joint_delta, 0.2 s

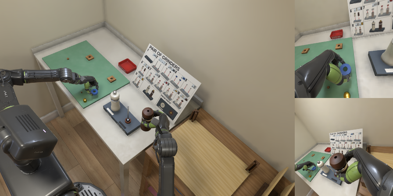R joints 62 39 -30 108 -100 71 -116, 498 -71 280, -11 81 -58, 99 15 1, 41, tips 15 17 124, 24 73 126, 6 73 125, -10 43 56, -22 42 51. L joints 104 86 -113 110 69 -42 61, 481 389 57, 12 -35 -93, -94 -34 1, 24, tips 15 -19 124, 16 -70 125, 6 -45 63, -10 -42 56, -22 -42 51. Torso joints 323. Base. Camera 82 -447 1113, 46 44 -78, 75 -65 7

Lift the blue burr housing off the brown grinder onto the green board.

R500500500500500500500486t503532491i498485497m499484494r500499500l501499501 L470492487493464537528485t502488498i501511498m500500500r499499500l501501501 B500500500
